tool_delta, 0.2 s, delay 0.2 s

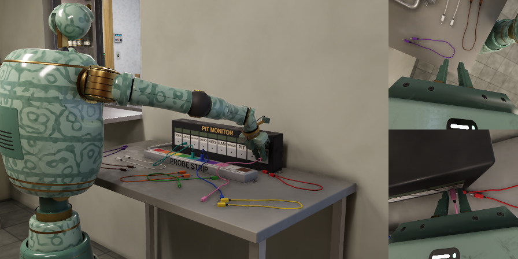R 272 426 1737, 35 86 36, 72 -1 -69, 23. L -512 228 2008, 25 96 -15, -52 0 -86, 23. Base. Camera 1311, 0 18 98, 100 0 0

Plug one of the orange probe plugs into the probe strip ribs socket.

R502500497500501500501 L500500500 B500500500
